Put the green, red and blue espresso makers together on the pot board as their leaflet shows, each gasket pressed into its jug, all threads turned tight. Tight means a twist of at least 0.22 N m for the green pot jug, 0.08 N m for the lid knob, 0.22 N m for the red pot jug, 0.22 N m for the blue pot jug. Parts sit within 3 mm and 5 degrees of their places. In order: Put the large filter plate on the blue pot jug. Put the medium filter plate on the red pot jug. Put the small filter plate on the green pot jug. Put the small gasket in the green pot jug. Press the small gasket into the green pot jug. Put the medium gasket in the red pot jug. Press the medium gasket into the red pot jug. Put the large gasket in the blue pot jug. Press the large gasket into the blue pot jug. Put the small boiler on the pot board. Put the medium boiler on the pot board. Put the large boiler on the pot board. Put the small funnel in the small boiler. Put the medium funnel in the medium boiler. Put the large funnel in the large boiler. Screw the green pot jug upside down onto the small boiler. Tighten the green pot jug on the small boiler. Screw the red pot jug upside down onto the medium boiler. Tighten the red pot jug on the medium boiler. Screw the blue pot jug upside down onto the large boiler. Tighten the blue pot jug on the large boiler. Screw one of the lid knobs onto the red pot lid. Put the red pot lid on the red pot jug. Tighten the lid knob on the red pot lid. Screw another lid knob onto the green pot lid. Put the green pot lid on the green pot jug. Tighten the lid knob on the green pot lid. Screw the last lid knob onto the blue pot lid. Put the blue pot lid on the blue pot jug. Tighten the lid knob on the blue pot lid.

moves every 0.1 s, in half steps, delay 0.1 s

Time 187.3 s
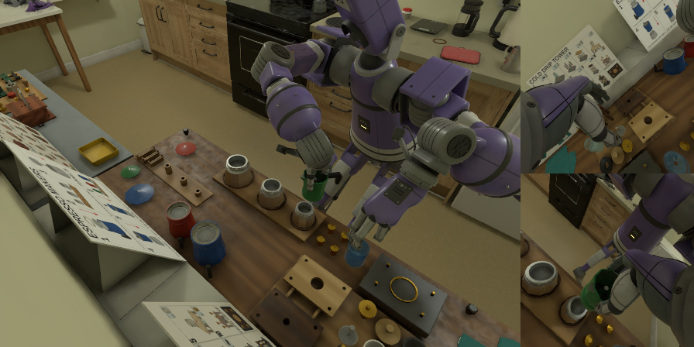C544 R540659411500600500549500587059t515511624i524584625m507585625r489543556e509593453 L557631346500600501581500559075t515498624i524408626m506409625r490459566e645615362

R480510491e495522496
R467526484e486550497 Le500502500
R474542489e487564495
R489552496499500502500e487566502
R498544499e493546502
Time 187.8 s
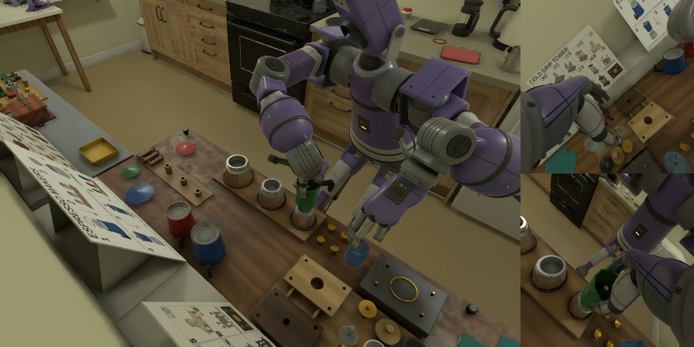C544 R535665408500600500549500587059t515511624i524584625m507585625r489543556e507602452 L557631346500600500581500559075t515498624i524408626m506409625r490459566e645615361

R500530500e498530499
R500516500e497522501
R502510501e497518501
R502504501
hold
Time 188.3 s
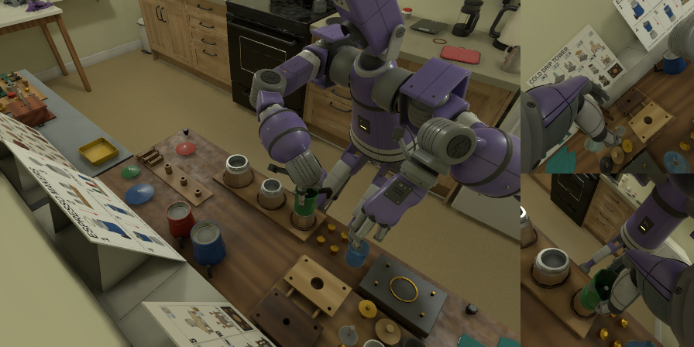C544 R535672408500600500549500587059t515511624i524584625m507585625r489543556e506611452 L557631346500600501581500559075t515498624i524408626m506409625r490459566e645615362

R500500500
Rt505546486m498475493
Rt504543488i499477497m498477494
R500500500t504538491i499480498m499480495
R500502500t502534493i500482498m500482496
R500504500t502532494i499483498m500483496
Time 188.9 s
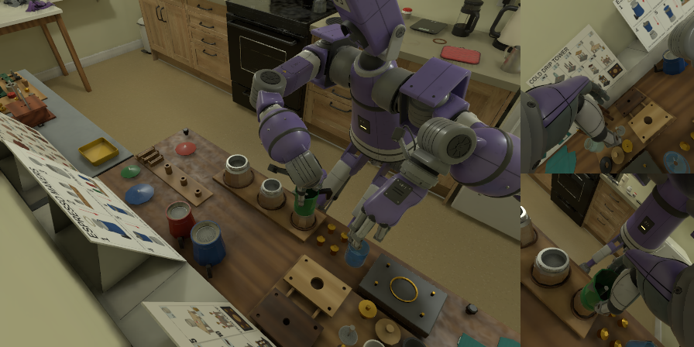C544 R535672408500600500549501587059t516511624i524585626m505585625r489543556e506612452 L557631346500600501581500559075t515498624i524408626m506409625r490459566e645615361

R500504500500506500500t501530495i499484499m500484497
R500504500500542500500t501528495i499485499m499485497
R498506499500582500500
R498506499498602499500t501527496i500486499m499486497
R498504499499604497500t501526496
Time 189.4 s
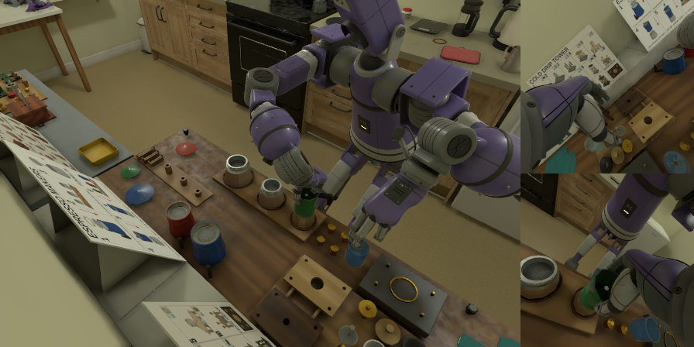C544 R535673408499600500579501561060t515510624i524585626m505585625r489543556e501613457 L557631346499600501581500559075t515498624i524408626m506409625r490459566e645615362

R498504499501604498500
R498504499501604498500i499487499
R498504499500604500500
R496506499500604500500t502525497
R496506499498604499500
